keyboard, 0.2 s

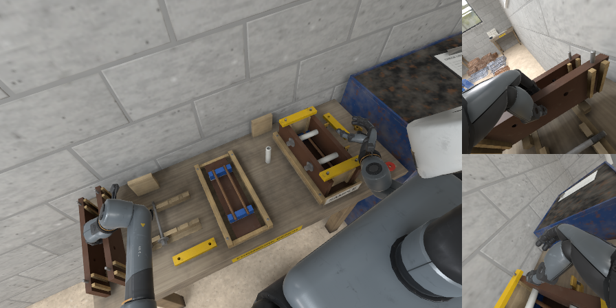R 351 738 605, -55 21 81, 83 1 56, 61, tips 17 8 124, 27 85 125, 6 86 124, -13 40 66. L -500 809 281, -10 97 20, 94 3 34, 11, tips 17 -32 124, 25 -60 125, 6 -59 125, -14 -58 122. Base. Camera 931, -8 82 57, 100 10 0

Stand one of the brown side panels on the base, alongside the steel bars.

L> d29 r17 s4 i1 e1 j3 x11
